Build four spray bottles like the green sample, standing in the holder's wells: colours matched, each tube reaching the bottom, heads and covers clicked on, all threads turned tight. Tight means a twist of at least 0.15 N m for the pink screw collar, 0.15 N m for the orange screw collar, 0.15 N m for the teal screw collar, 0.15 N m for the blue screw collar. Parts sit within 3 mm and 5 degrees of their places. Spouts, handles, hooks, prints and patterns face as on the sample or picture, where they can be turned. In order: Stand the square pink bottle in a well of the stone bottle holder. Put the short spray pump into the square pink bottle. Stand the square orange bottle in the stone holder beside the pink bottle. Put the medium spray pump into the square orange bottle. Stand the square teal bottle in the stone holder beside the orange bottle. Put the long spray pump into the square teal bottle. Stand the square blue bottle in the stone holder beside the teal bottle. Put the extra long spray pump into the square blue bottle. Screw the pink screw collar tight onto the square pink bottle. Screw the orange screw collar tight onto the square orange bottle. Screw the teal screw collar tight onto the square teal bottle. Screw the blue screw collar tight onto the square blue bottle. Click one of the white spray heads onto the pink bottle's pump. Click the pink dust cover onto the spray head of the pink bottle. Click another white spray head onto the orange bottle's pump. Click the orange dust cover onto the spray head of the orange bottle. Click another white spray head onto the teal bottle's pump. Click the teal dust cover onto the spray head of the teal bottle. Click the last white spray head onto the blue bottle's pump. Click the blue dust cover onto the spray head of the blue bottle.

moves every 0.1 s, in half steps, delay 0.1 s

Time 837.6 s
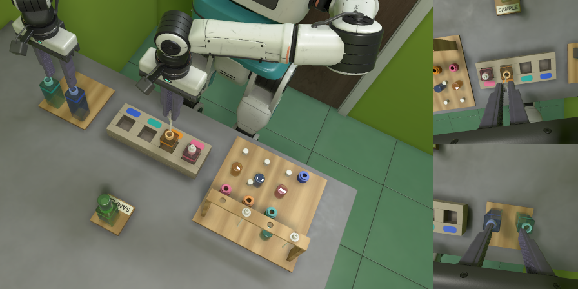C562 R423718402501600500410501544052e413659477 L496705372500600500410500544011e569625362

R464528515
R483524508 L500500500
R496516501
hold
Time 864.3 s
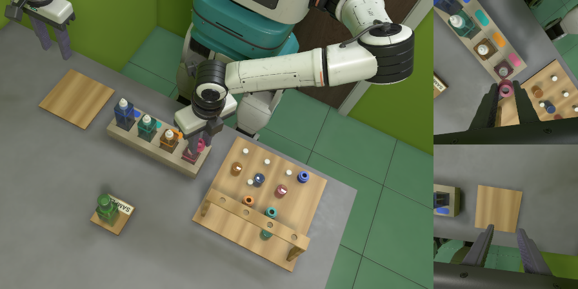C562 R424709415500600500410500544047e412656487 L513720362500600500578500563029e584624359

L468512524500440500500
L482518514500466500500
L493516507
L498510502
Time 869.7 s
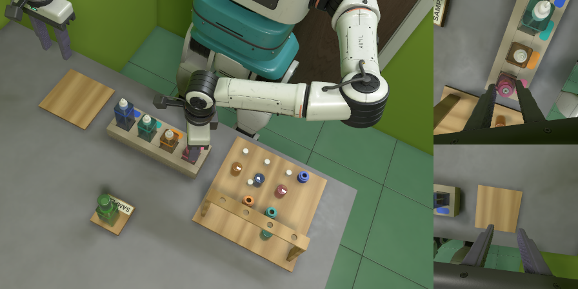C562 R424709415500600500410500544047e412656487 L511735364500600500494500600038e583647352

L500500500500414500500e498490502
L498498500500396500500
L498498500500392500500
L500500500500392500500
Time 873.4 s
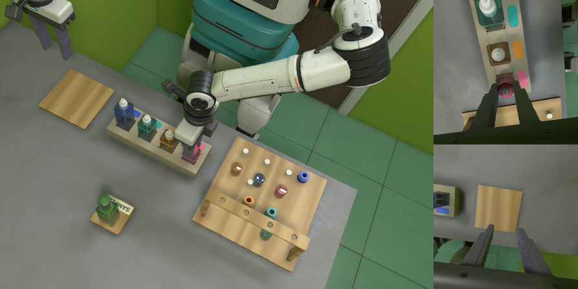C562 R424709415500600500410500544047e412656487 L511734364500600500547500588029e575627359

L500500500500546500500
L500500500500588500500
L500500500500606500500
L500500500500608500500
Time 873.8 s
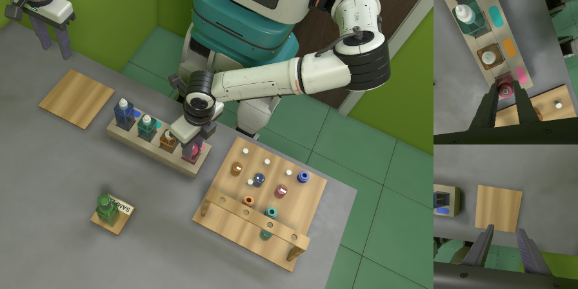C562 R424709415500600500410500544047e412656487 L511734364500600500580500559029e577631358

L500500500500608500500
L500500500500610500500
L500500500500610500500e507512495
L502500500500610500500
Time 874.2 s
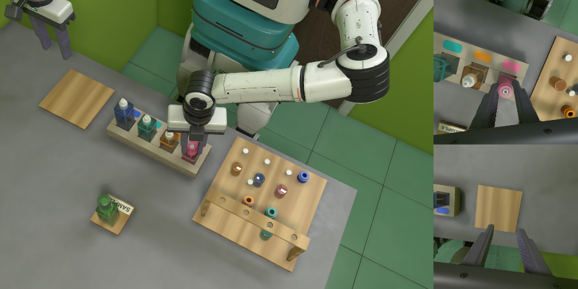C562 R424709415500600500410500544047e412656487 L511735365500600500598500481029e578635356

L500500500500610500500
L500502500500610500500
L500502500500610500500
L500500500500610502500e506506497
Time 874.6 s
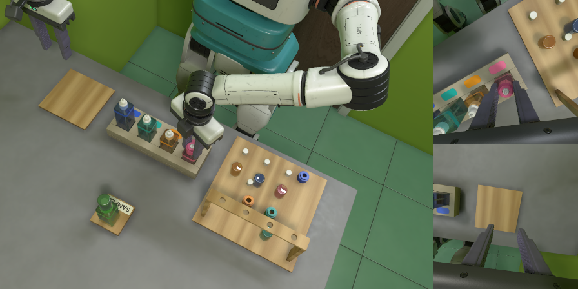C562 R424709415500600500410500544047e412656487 L511735365500600500552500414029e580639354

L500500500500608500500
L500500500500608500500
L500500500500610500500
L500500500500610500500
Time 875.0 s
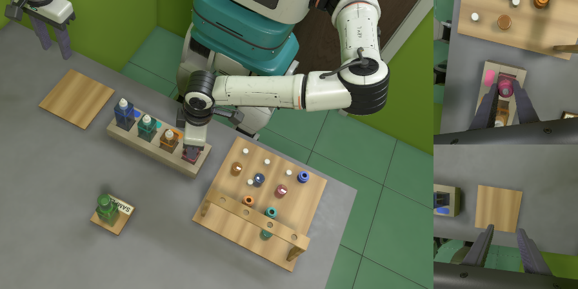C562 R424709415500600500410500544047e412656487 L511735365500600500472500404029e581641354

L500502500500610500500
L500500500500610500500e502506498
L500500500500610500500
L500500500500610500500
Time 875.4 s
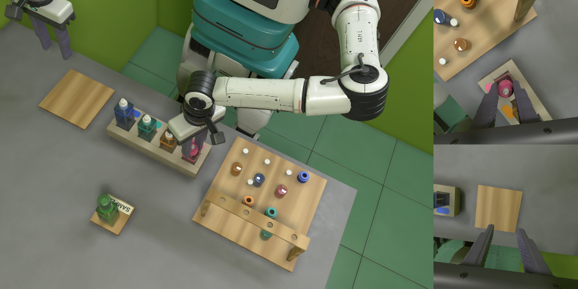C562 R424709415500600500410500544047e412656487 L511735365500600500410500457029e581643353

L500500500500610500500
L500500500500608500500e504506499
L500502500500608500500
L500502500500610500500
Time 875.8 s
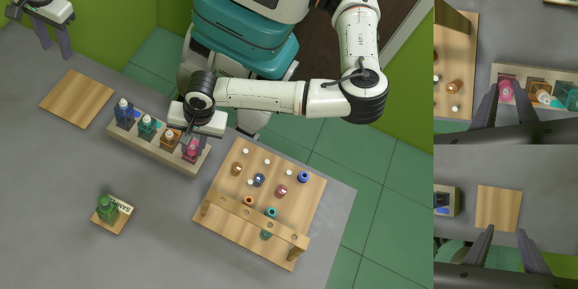C562 R424709415500600500410500544047e412656487 L511735365500600500407500537029e582646352

L500500500500610500500
L500500500500610500500e498504500
L500500500500610500500
L500500500500602500500
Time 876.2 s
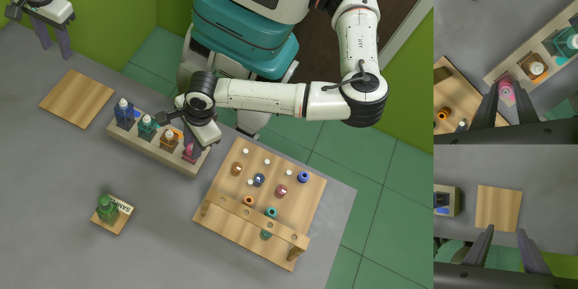C562 R424709415500600500410500544047e412656487 L511735364500600500456500590029e582647352

L500500500500564500500
hold
hold
hold
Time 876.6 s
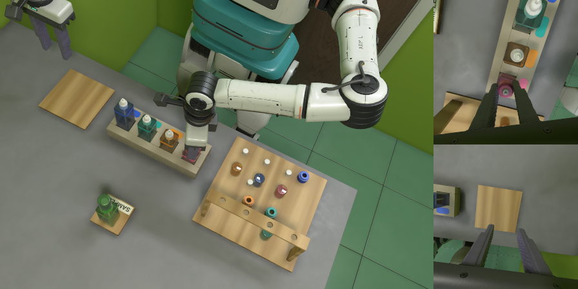C562 R424709415500600500410500544047e412656487 L511735364500600500503500600029e583648352

L500500500500500500510
L500500500500500500508
hold
hold
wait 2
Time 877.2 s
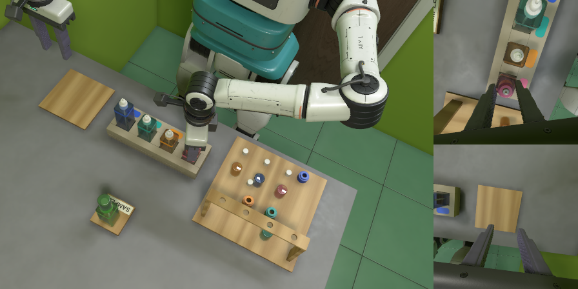C562 R424709415500600500410500544047e412656487 L511735364500600500503500600037e583648352

L500500500500478500500
L500500500500440500500e496494501
L500500500500414500500
L500500500500406500500
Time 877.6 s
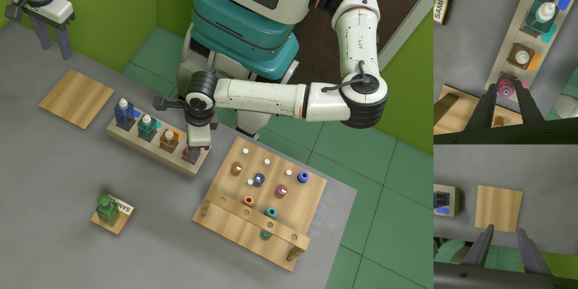C562 R424709415500600500410500544047e412656487 L511735364500600500482500598037e583648352

L500500502502406500500e498492502
L500500502502404500500
L500500500500404500500
L500500500500404500500
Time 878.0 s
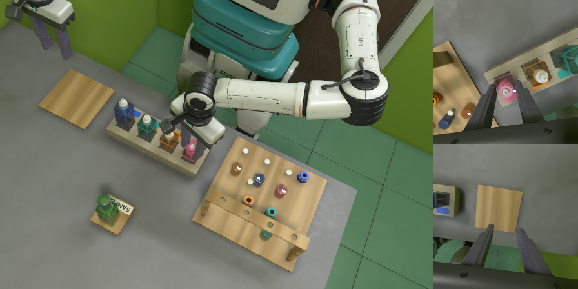C562 R424709415500600500410500544047e412656487 L511735365500600500422500562037e582646352

L500500500500406500500e498490502
L500500500500406500500
L500500500500404500500
L500500500500404500500
